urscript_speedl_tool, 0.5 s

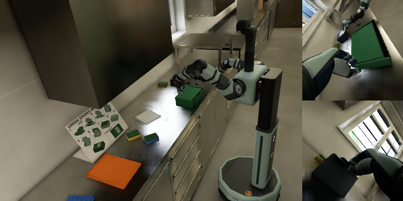R 188 997 2194, -78 49 38, -44 -87 22, 0, tips 13 36 103, 17 46 105, 3 47 105, -11 45 102. L 119 927 1747, 5 100 -1, -5 -1 -100, 16, tips 13 -25 105, 18 -53 105, 4 -54 105, -10 -54 102. Base. Camera 1975, -7 48 87, 99 14 0

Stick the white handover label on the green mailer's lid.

speedl(in_tool([0.001, 0.051, -0.012, 0.00, 0.00, 0.00]), a=5) # right
rq_move(255) # right
set_thumb([0.000, 0.000, 0.000]) # right
set_index([0.000, 0.000, 0.000]) # right
set_middle([0.000, 0.000, 0.000]) # right
set_ring([0.000, 0.000, 0.000]) # right
speedl(in_tool([0.000, 0.000, 0.000, 0.00, 0.00, 0.00]), a=5) # left
rq_move(205) # left
set_thumb([0.000, 0.000, 0.000]) # left
set_index([0.000, 0.000, 0.000]) # left
set_middle([0.000, 0.000, 0.000]) # left
set_ring([0.000, 0.000, 0.000]) # left
set_base([0.000, 0.000, 0.000])
